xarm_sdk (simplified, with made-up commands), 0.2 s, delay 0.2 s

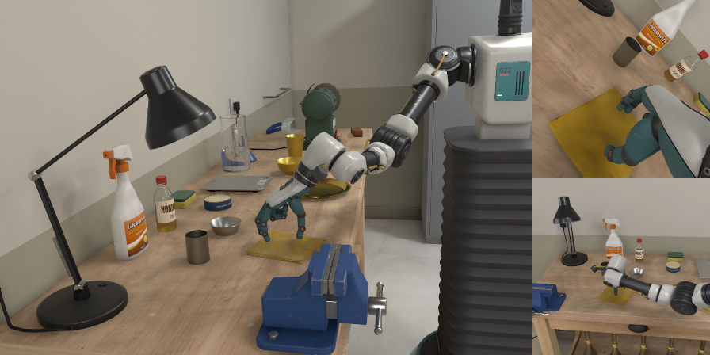R 542 -585 916, 1 0 -100, 19 -98 0, 62, tips 15 9 124, 23 85 125, 7 88 125, -10 41 64, -21 39 58. Camera 1642 -343 1362, -94 -24 -26, -23 97 -6
arm.set_servo_cartesian([541.9, -585.2, 915.7, 179.8, -0.3, 11.2])
arm.set_gripper_position(550)
arm.move_thumb(15.1, 9.5, 124.0)
arm.move_index(23.4, 84.7, 125.2)
arm.move_middle(6.6, 88.5, 124.7)
arm.move_ring(-9.7, 40.8, 64.4)
arm.move_little(-21.4, 39.1, 58.3)

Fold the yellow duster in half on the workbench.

arm.set_servo_cartesian([548.6, -586.0, 927.3, 180.2, 0.0, 28.5])
arm.set_gripper_position(777)
arm.move_thumb(15.0, -4.5, 124.0)
arm.move_index(23.4, 98.7, 125.2)
arm.move_middle(6.6, 98.5, 124.7)
arm.move_ring(-9.7, 40.8, 66.4)
arm.move_little(-21.1, 39.1, 58.4)
